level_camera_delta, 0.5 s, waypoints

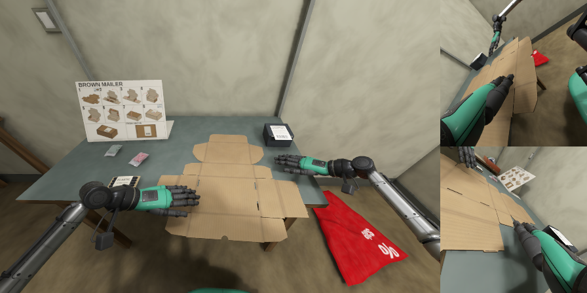R 310 510 378, -23 96 16, -76 -28 59, 30, tips 56 104 75, 27 144 97, 5 153 102, -18 145 98, -40 121 88. L -172 486 216, 5 100 7, -93 7 -36, 30, tips 55 -104 75, 26 -144 97, 5 -153 102, -17 -145 97, -39 -122 87. Base. Camera 1297, 0 66 75, 100 1 0

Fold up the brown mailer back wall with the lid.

R504521542512485515499m500500501l499502497 L543512463515538500499i500500500l499498497 B500500500
